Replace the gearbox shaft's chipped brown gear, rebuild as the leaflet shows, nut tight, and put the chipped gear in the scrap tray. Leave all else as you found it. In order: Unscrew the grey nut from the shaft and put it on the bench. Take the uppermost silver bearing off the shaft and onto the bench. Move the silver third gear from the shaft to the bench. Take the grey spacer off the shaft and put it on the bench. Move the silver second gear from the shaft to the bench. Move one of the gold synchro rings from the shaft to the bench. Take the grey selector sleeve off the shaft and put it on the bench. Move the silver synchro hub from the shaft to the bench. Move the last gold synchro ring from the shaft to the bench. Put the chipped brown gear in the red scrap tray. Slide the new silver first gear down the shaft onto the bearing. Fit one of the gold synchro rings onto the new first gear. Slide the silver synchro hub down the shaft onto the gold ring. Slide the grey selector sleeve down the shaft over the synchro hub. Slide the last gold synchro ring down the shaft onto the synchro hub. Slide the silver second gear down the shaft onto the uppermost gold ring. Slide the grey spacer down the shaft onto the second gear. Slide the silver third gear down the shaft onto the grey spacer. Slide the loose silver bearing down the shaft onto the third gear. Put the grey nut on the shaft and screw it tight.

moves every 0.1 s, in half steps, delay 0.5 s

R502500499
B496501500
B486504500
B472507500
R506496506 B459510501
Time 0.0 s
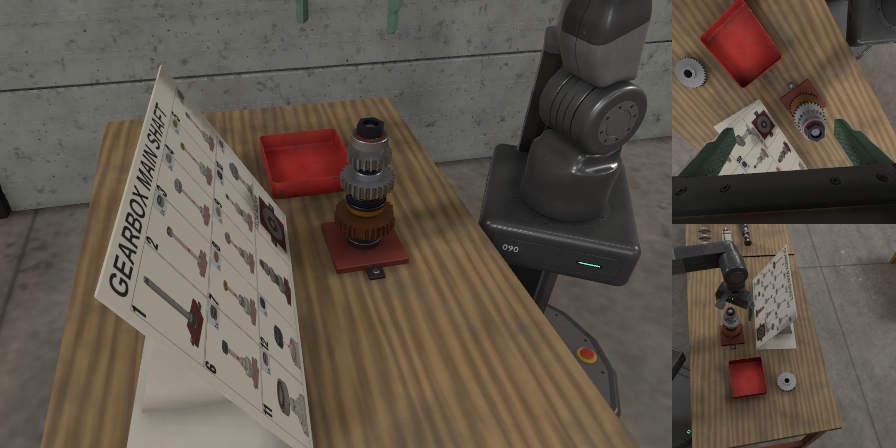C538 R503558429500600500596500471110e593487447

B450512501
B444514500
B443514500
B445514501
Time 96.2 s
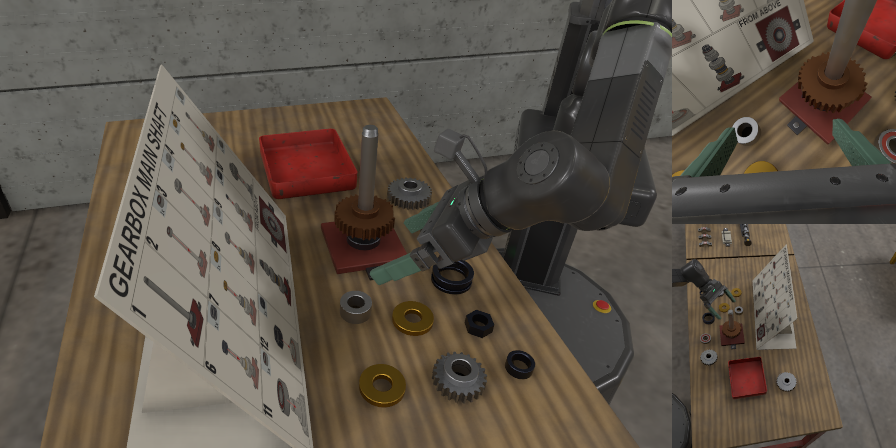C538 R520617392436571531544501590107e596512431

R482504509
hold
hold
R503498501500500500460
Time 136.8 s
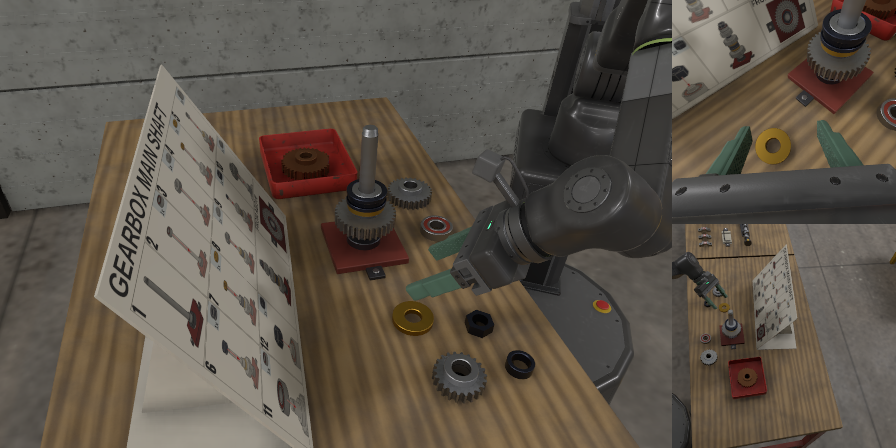C538 R530620373436570531544500590072e601523417

R499502503
R490518506
R481534512
R479538511
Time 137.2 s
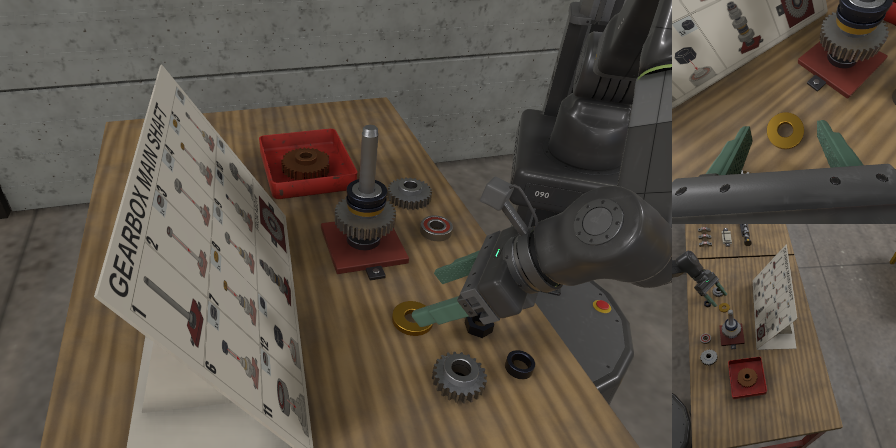C538 R530622370436570531544500590072e601525416

R480534510
R486524508
R493516507
R498506504
hold
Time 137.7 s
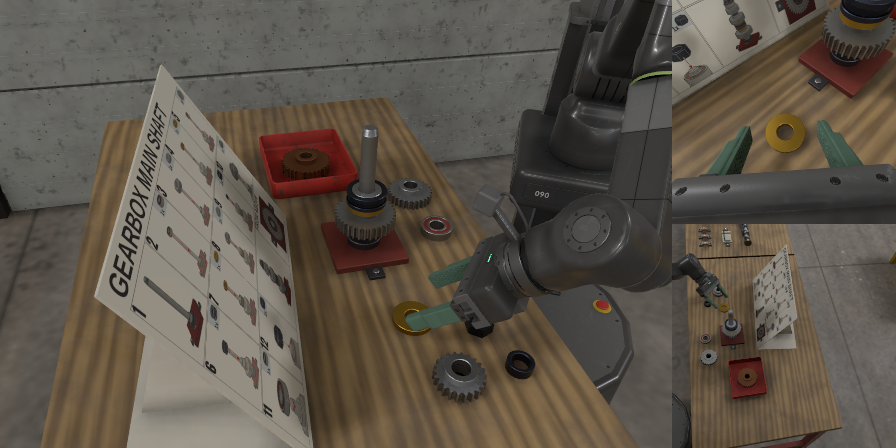C538 R527628372436570531544500590072e598528414

hold
R501498502500500500460
R501498502500500500460
R501498502500500500460
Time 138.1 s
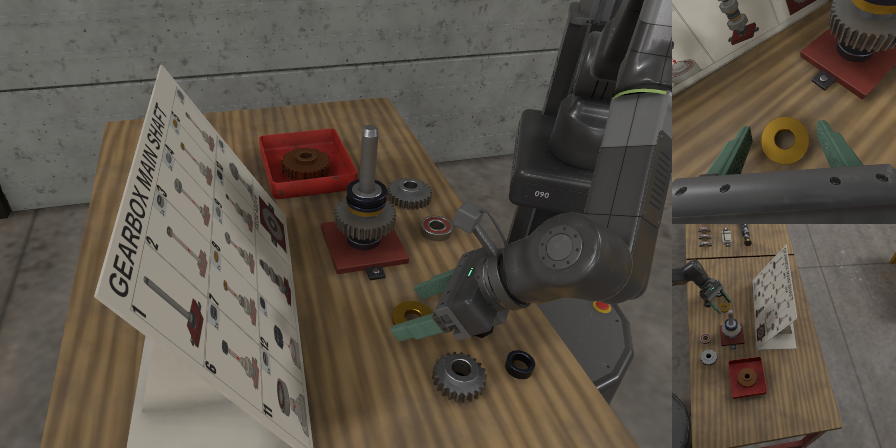C538 R525633373436570531544500590072e596530413

hold
R501500502500500500460
R501500502500500500460
R500500500500500500490
R500500500500500500490
R501500502500500500490
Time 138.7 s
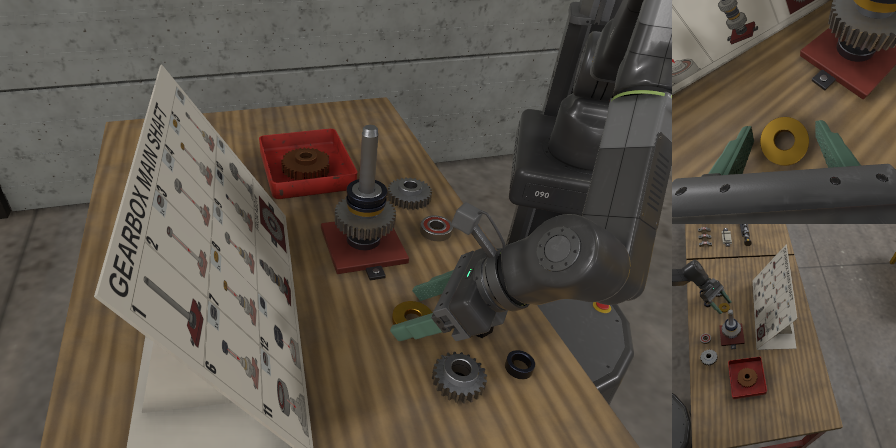C538 R525633373436570531544500590052e596530413

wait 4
R501472502
R501442502
R499414506
R496402512
R493398523
R490400532
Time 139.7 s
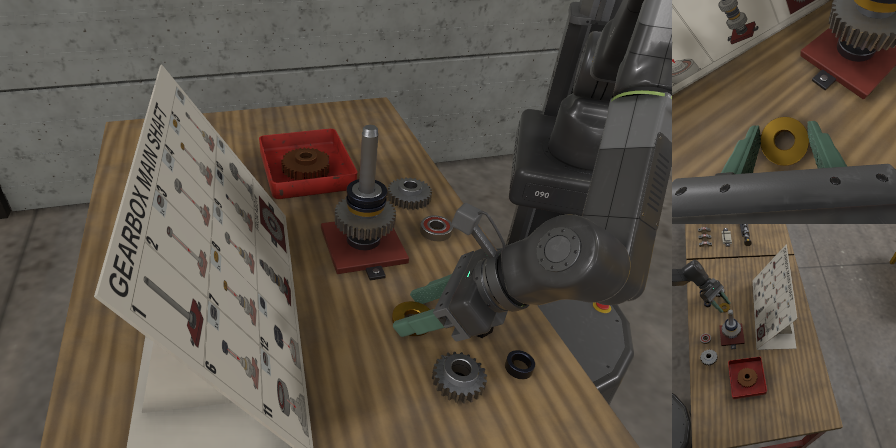C538 R525631373436570531544500590052e596529414

R486404537
R485406540
R484406543
R482408547
